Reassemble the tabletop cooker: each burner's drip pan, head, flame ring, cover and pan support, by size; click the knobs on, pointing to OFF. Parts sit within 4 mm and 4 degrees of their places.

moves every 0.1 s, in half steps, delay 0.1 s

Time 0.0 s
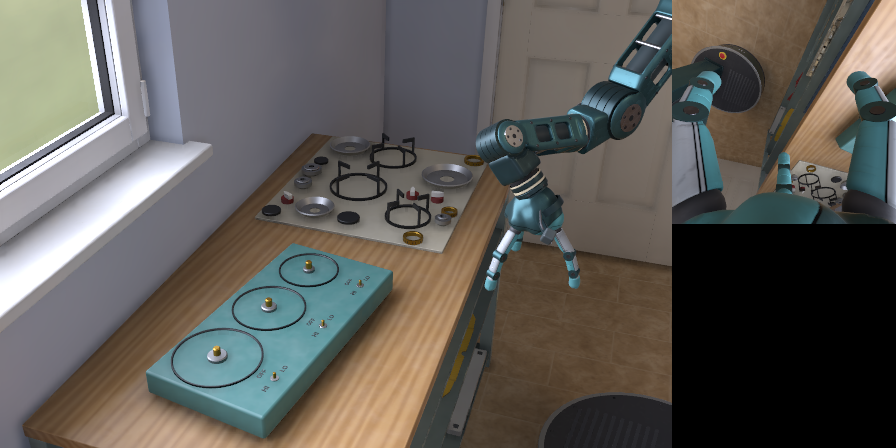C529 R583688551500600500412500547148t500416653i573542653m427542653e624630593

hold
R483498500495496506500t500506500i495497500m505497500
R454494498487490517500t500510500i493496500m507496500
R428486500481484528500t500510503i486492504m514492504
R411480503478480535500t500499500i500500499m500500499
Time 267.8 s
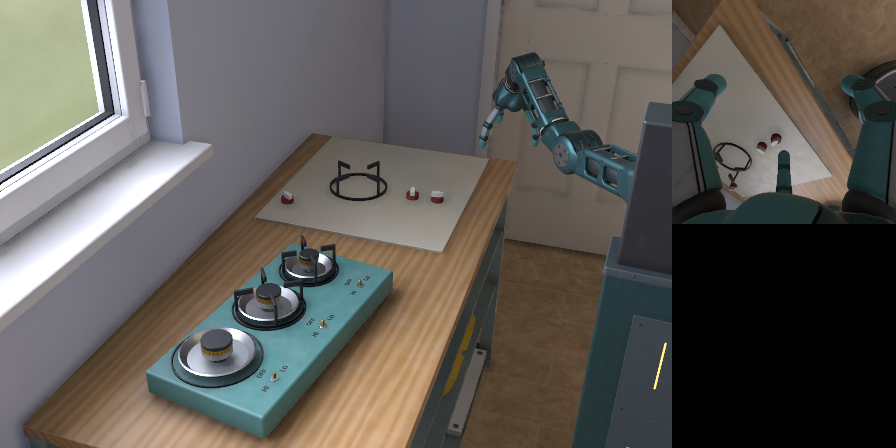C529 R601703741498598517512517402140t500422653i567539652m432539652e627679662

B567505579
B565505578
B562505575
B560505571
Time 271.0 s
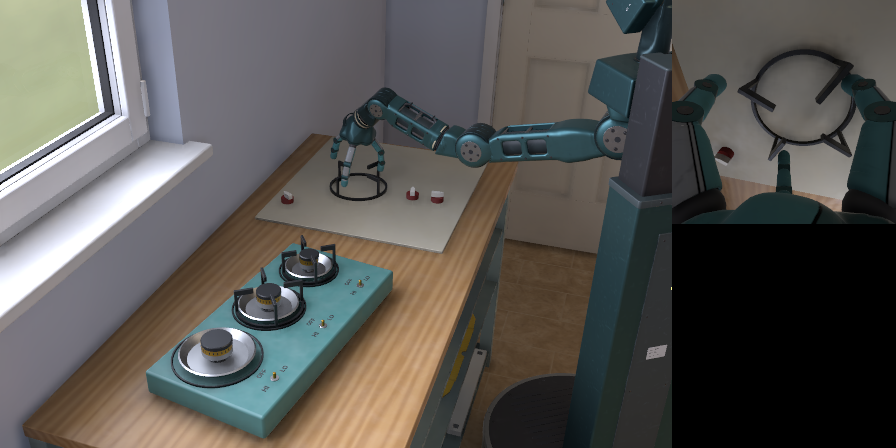C529 R509733746488599512567517428140t500422653i567539652m432539652e584692694

hold
R500500500
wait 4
Rt500506500i495497500m505497500
Rt500512500i490494500m510494500
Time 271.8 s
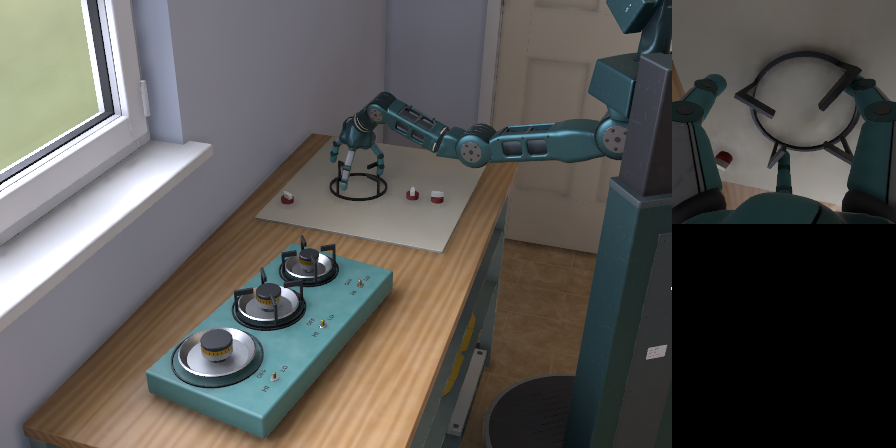C529 R509734746488598513567517428139t500422653i567539652m433539652e584692694

Rt500511500i490494500m511494500
Rt500508500i490494500m511494500
Rt500505500i490494500m510494500
Rt500504500i495497500m505497500
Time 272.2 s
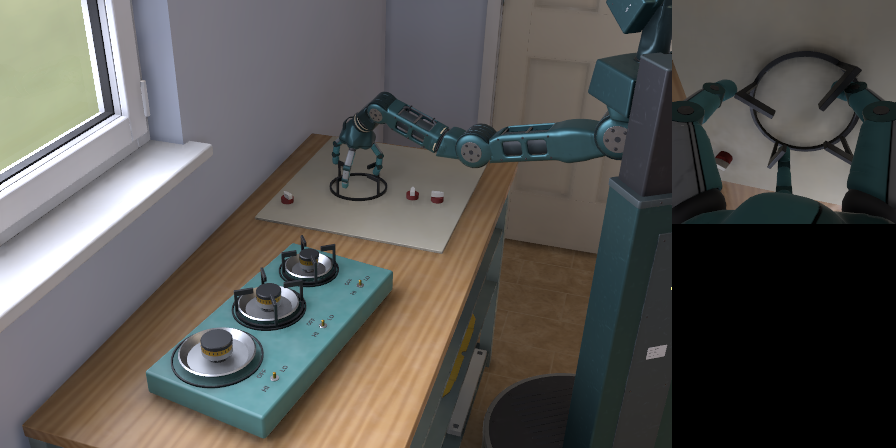C529 R509734746488598513567517428111t500435653i555532652m446531652e584692694

Rt500496500i496497500m504498500
Rt500500501i494497500m506496500
Rt500506501i487493500m513492500
Rt500517500i479488498m521488498
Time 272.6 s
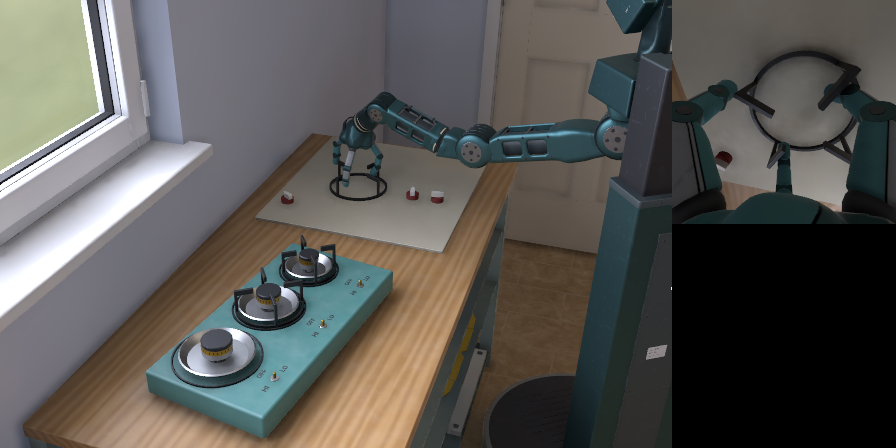C529 R509734746488598513567517428103t500433653i549528652m451528652e584692694

hold
Rt500520499i484491497m516491497
Rt500516500i493496499m508496499
Rt500513500i499499500m502499500
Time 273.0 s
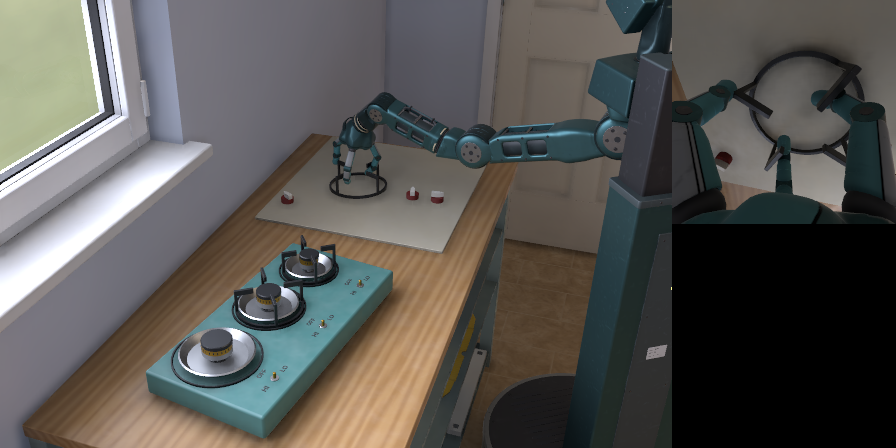C529 R509734747488598513567518428085t500433652i537521651m463521651e584692694

Rt500511501i501501501m499501501
Rt500509501i502501501m498501501
Ri503502500m497502500
Rt500508501i503502500m497502500
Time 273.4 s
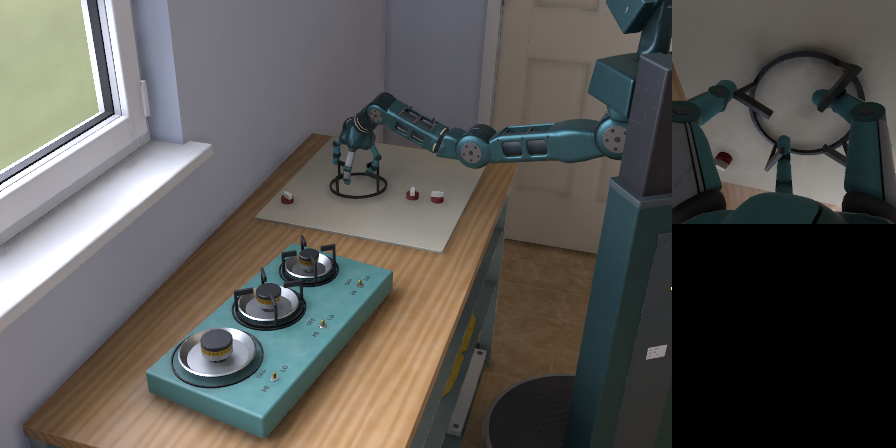C529 R509734746488598513567518428090t500433652i540523652m460523652e584692694

Rt500507501i503502500
Rt500506500m498501500
hold
Rt500505500i501501500m499501500
hold
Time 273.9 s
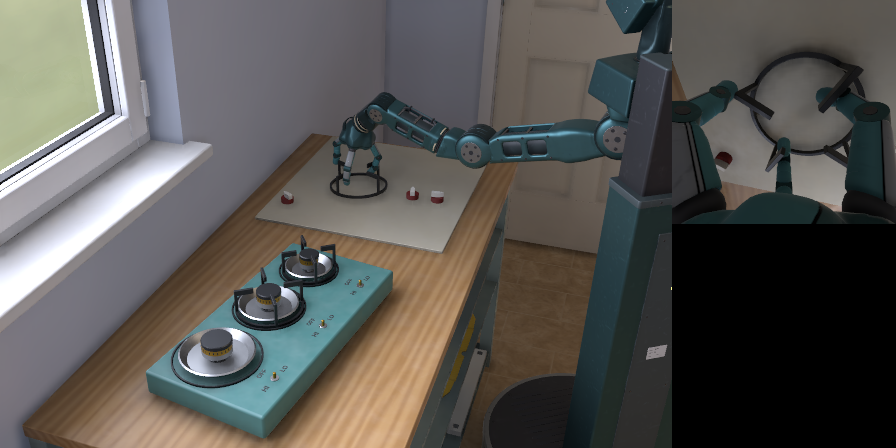C529 R509734746488598513567518428094t500434652i543525652m457525652e584692694

R502496499
hold
Rm499500500
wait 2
R501486502t500504501
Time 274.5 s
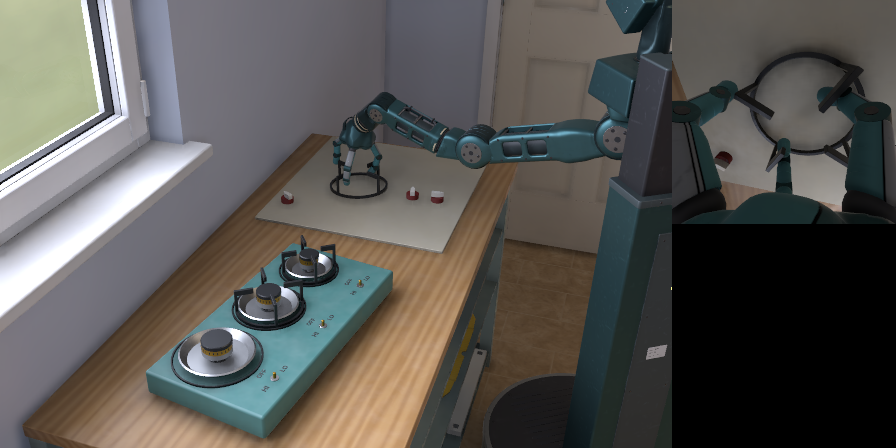C529 R509734746488598513567518428095t500434652i544526652m456525652e584693694

R501474502
R500454500
R504440499500502500500
R517444507500514500500
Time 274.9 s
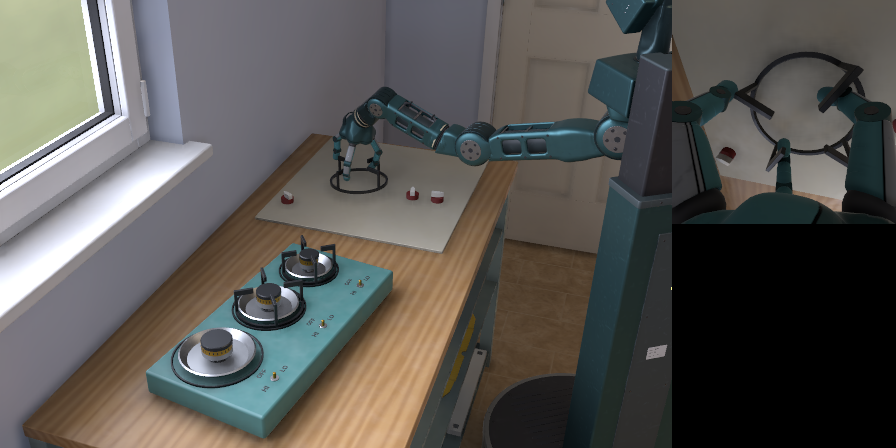C529 R509727747488598513566518427096t500434652i544526652m456526652e583689694

R535462514499528498500
R542470521499536498500
R544470523499538498500
R544468520500536500500
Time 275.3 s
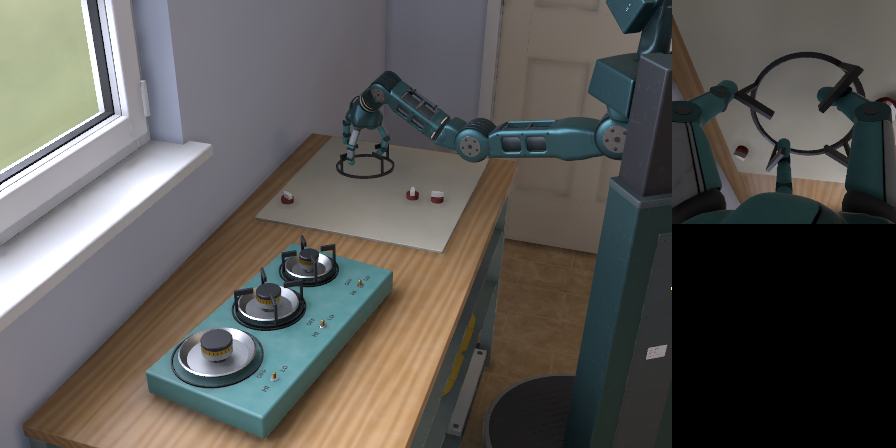C529 R516719750491598515549517415096t500434652i544526652m456526652e583688695

R543468518502536499500
R544470520500536497500
R542468521499536498500
R542468521499538498500
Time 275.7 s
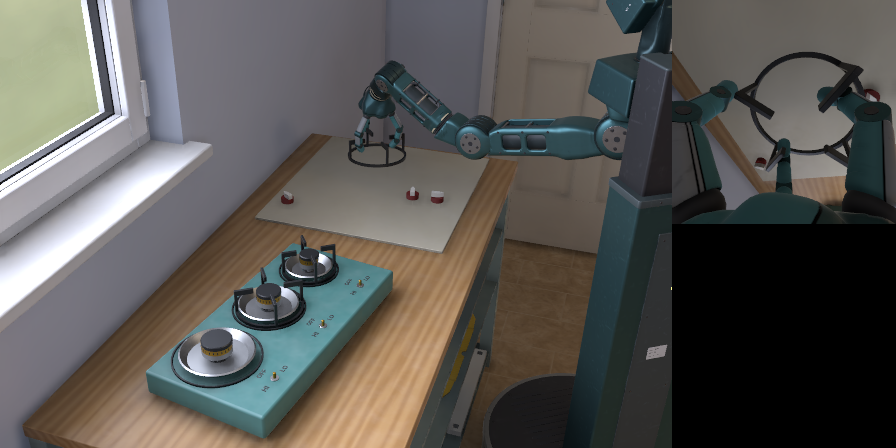C529 R526712755495598517524518404096t500434652i544526652m456526652e584686697

R544468520499538498500
R544468520500536500500
R541472520502534499500
R531476515500526497500
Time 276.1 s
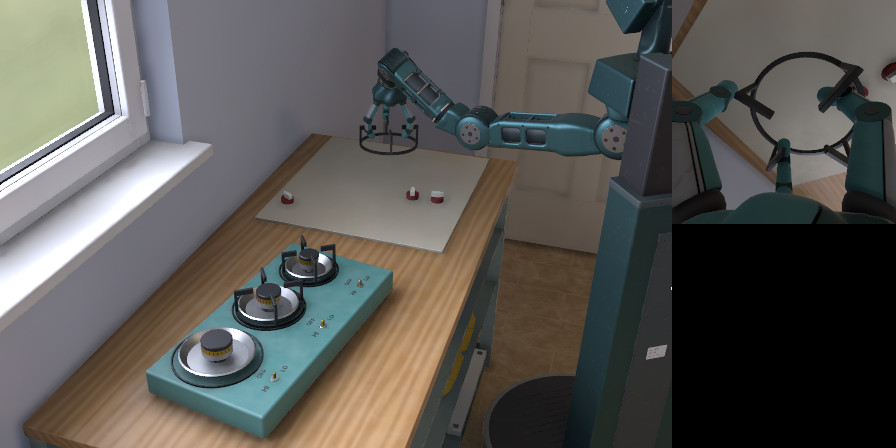C529 R536706760500598517496517402096t500434652i544526652m456526652e584681700

R521482509499518498500
R511490505
hold
hold
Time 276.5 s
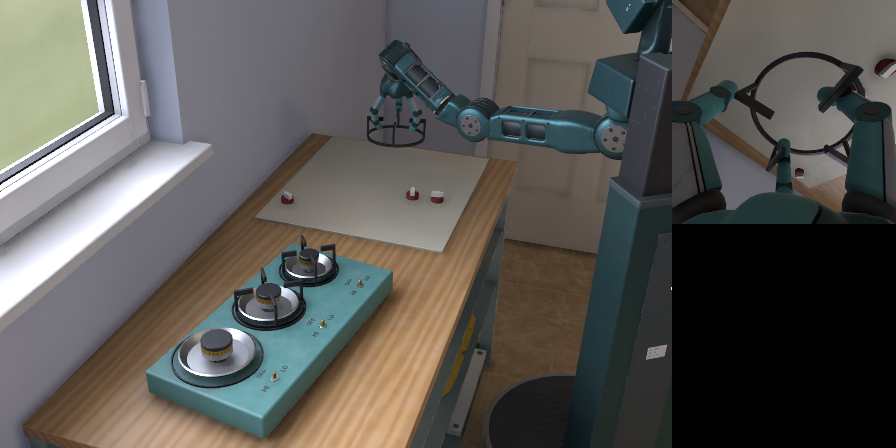C529 R539703762503598517485517403096t500434652i544526652m456526652e584678701

hold
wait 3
R500500497
hold
hold
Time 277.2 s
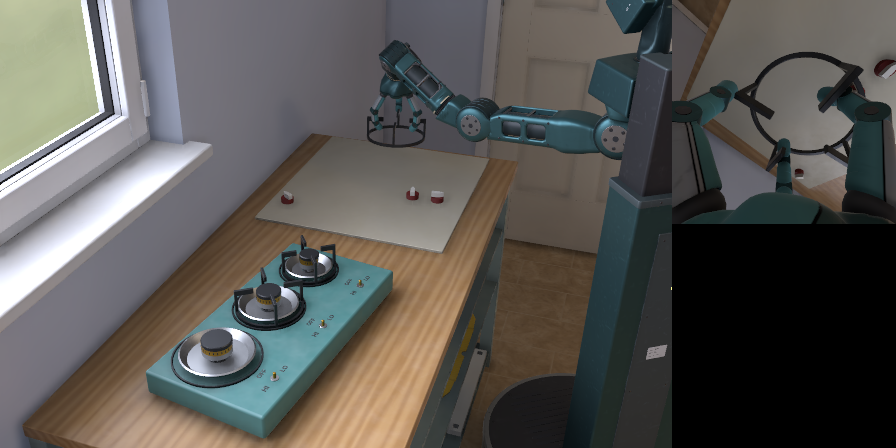C529 R539703761503598517485517403096t500434652i544526652m456526652e584678701

hold
B499500499
B495500496
B489500492
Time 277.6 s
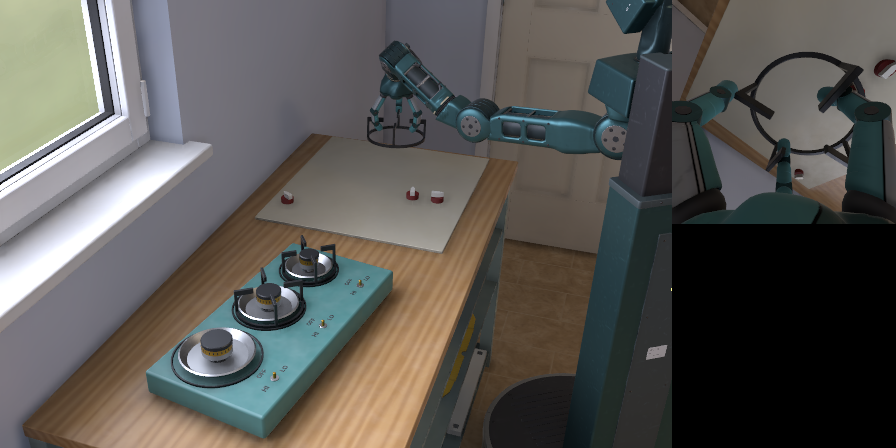C529 R540704761503598517485517403096t500434652i544526652m456526652e585678700

B484500488
B479500485
R502496499 B473500482
B468501478
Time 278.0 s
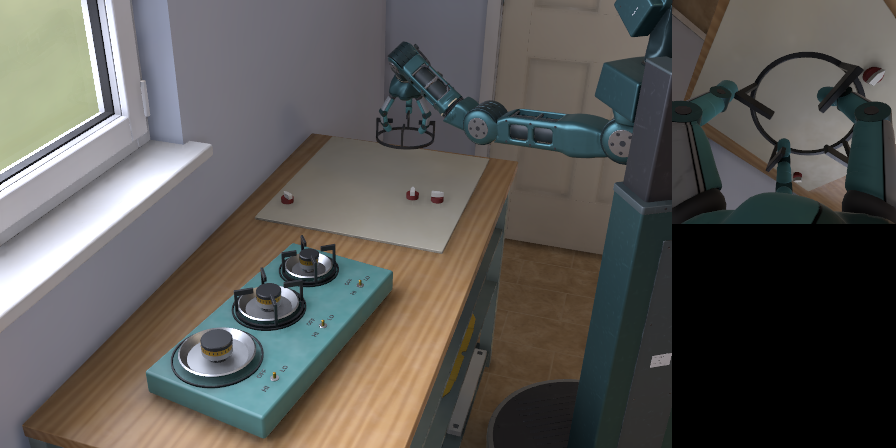C529 R548704758504598517480517404096t500434652i544526652m456526652e590678695

B463501473
R503494498 B458501471
B454501468
R502498499 B450502463
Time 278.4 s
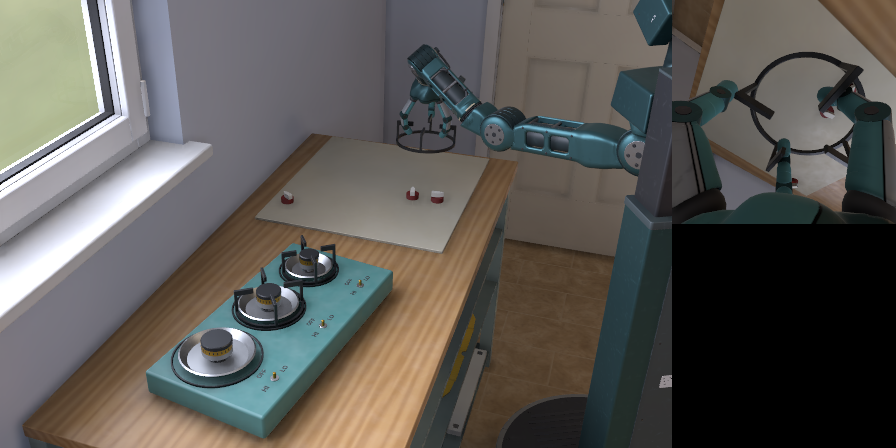C529 R564703750505598517471517406096t500434652i544526652m456526652e600678683

B446502460
B442502458
B439502456
B437503453
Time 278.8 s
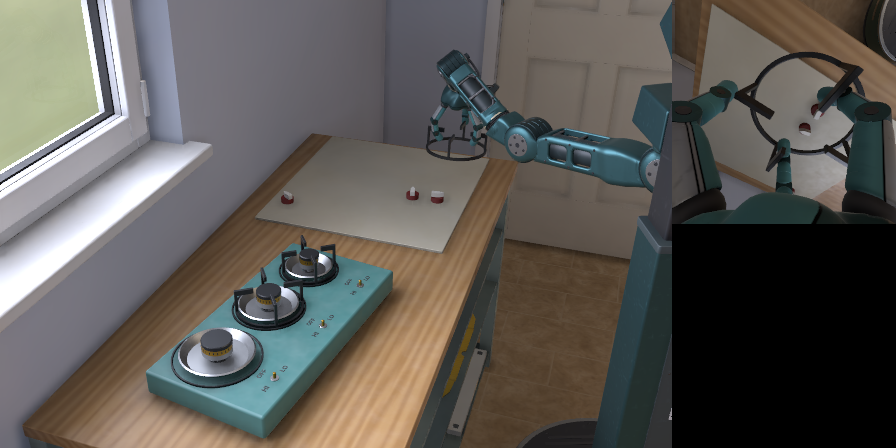C529 R585703736507598516459517410096t500434652i544526652m456526652e611678666

B434503451
B432503450
R500496497 B431503449
B429504447
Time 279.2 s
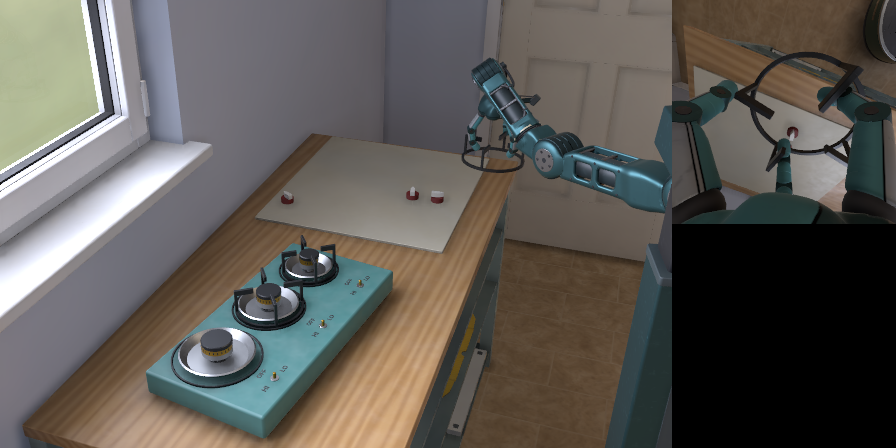C529 R607703717510598514446517418096t500434652i544526652m456526652e622679643

B428504447
B427504448
B426504448
B428504448
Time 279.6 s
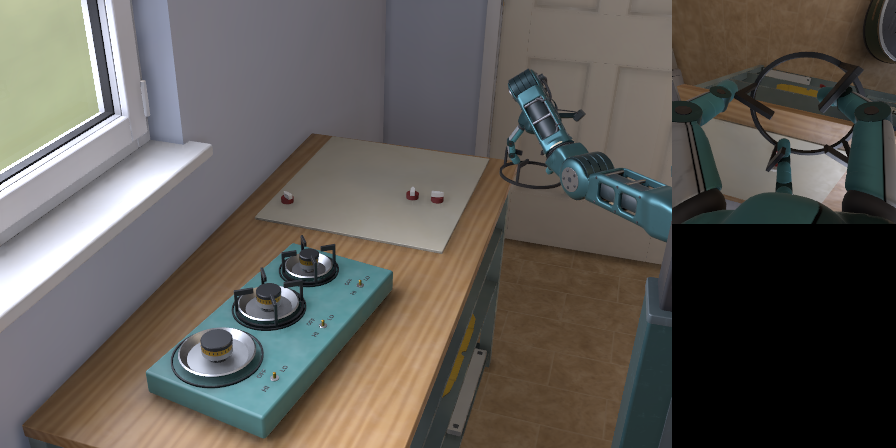C529 R627703693512598513433517428096t500434652i544526652m456526652e630679617

B428504448
B430504450
B431504451
B433503452
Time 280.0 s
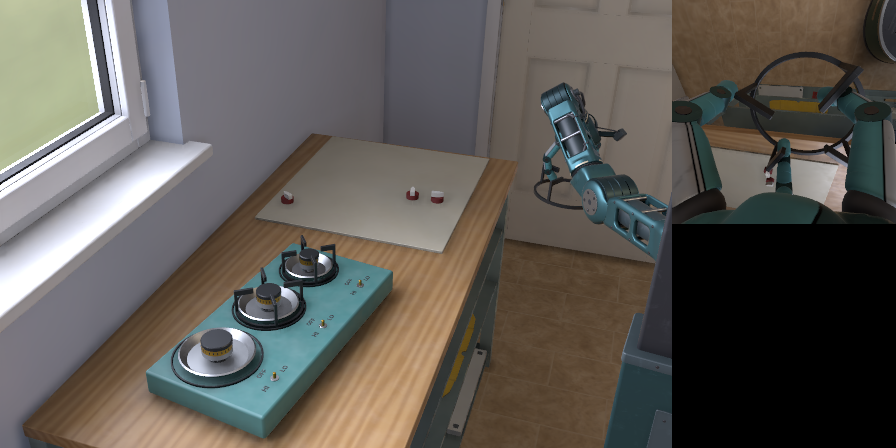C529 R643703666514598511422517440096t500434652i544526652m456526652e633679591

B436503455
R498498501 B439503455
B441503457
B444503461
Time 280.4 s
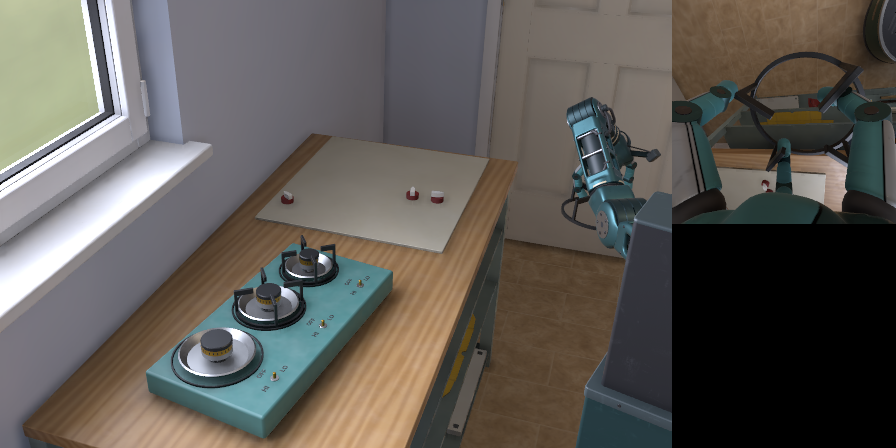C529 R652703641515598509414517451096t500434652i544526652m456526652e632678568

B449502464
B453502467
B457502470
B462501474
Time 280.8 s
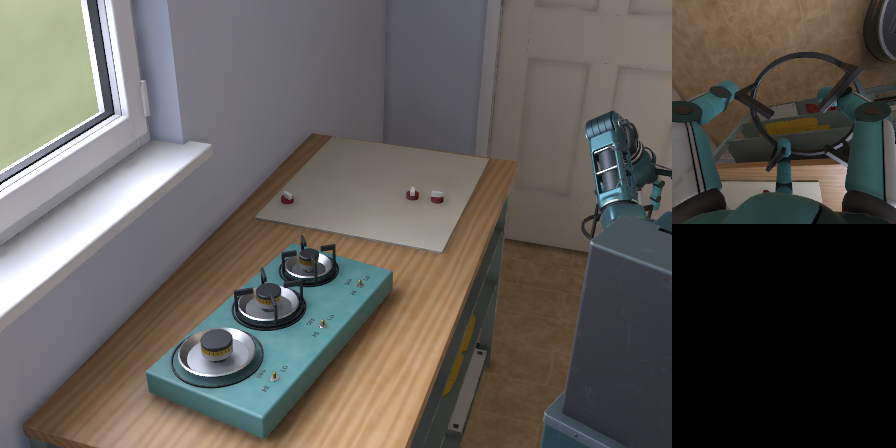C529 R658703621516598507409518461096t500434652i544526652m456526652e630678551

B467501479
R498500501 B472501482
R498500501 B477501485
B482501490
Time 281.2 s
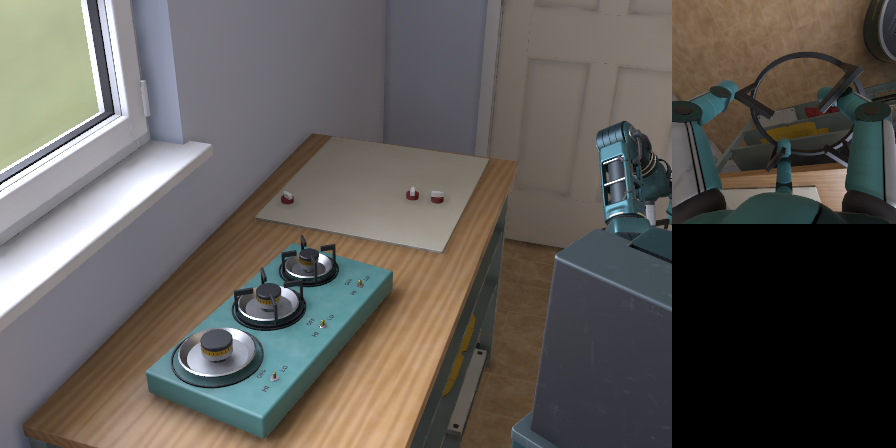C529 R659703608517598506407518467096t500434652i544526652m456526652e627678540

R500498500 B487500493
B493500496
B498500499
B502500503
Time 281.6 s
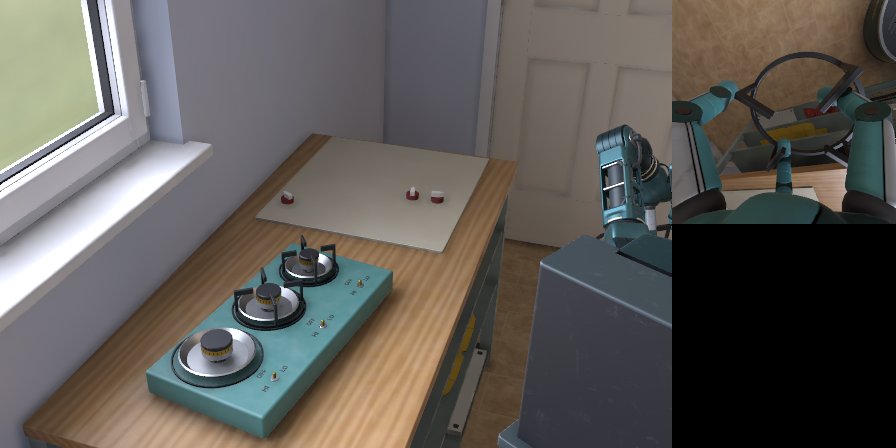C529 R657703605517598506407518468096t500434652i544526652m456526652e625678538

B504500510
B505500517
B506500524
R497498500 B508501531
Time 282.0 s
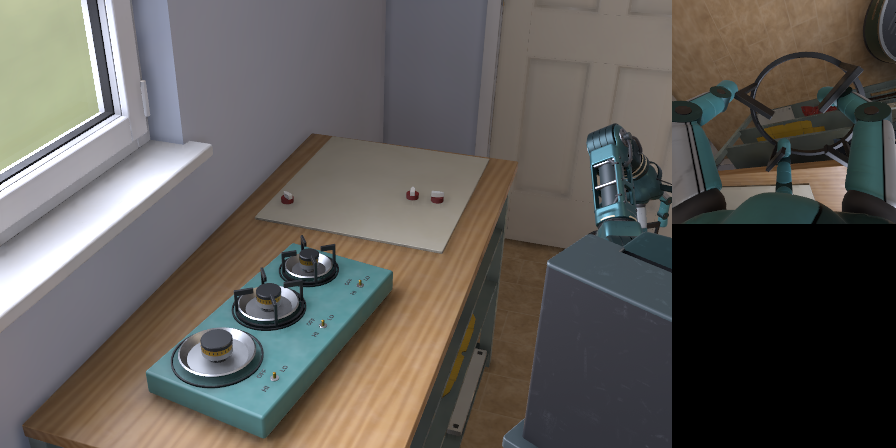C529 R650703610516598506409517463096t500434652i544526652m456526652e621678540

R497498500 B509501538
R498498501 B511501544
B512501549
R497498500 B514501554
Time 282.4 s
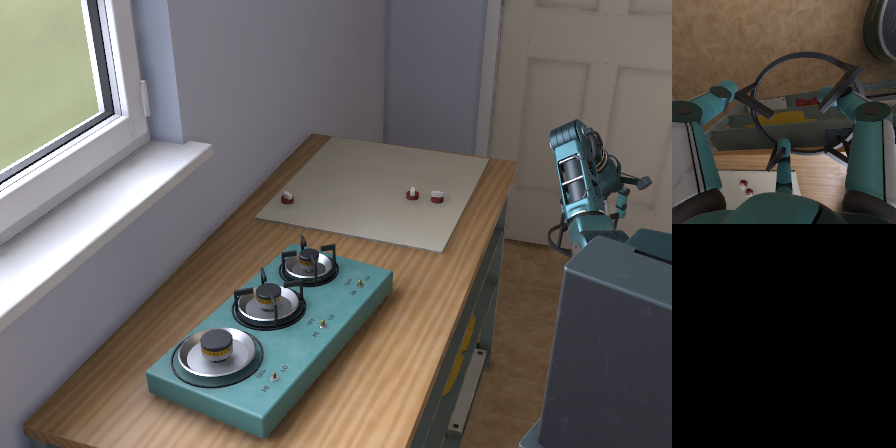C529 R629703619515598508415517451096t500434652i544526652m456526652e610678546

B515501560
B516501565
B516501569
B517502572
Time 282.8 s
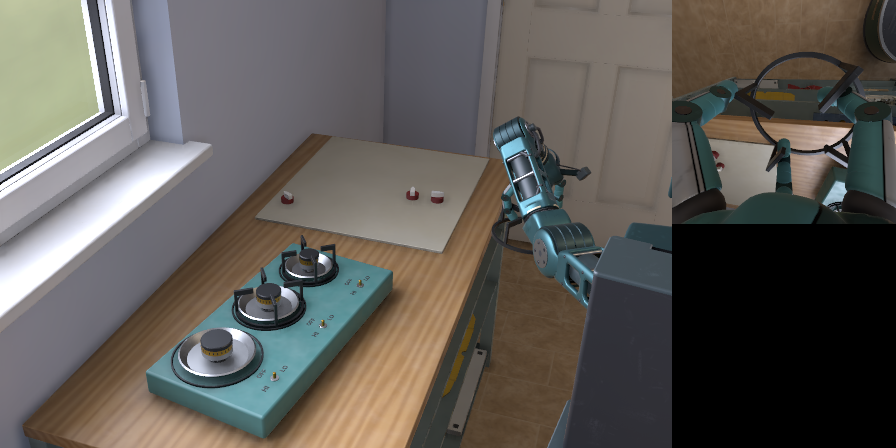C529 R598703626513598511426517435096t500434652i544526652m456526652e593678551

R499496498 B518502575
B519502577
B519502578
B520502581
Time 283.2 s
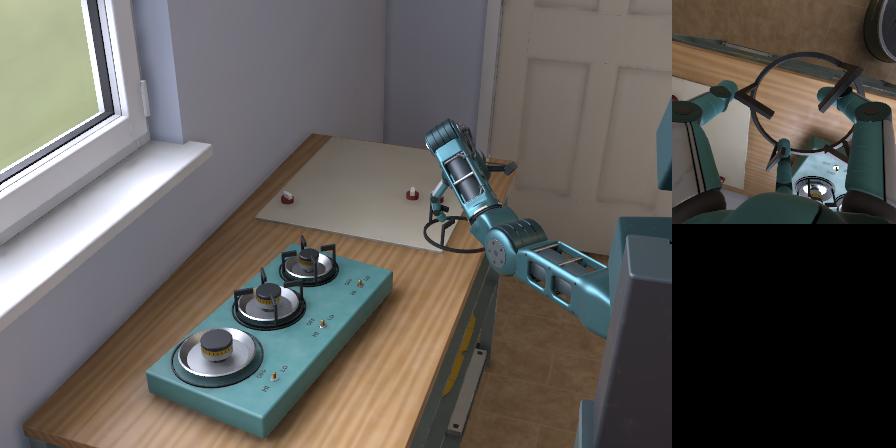C529 R558703626510598514444517419096t500434652i544526652m456526652e573678552

B520502581
B519502580
B519502581
B519502580
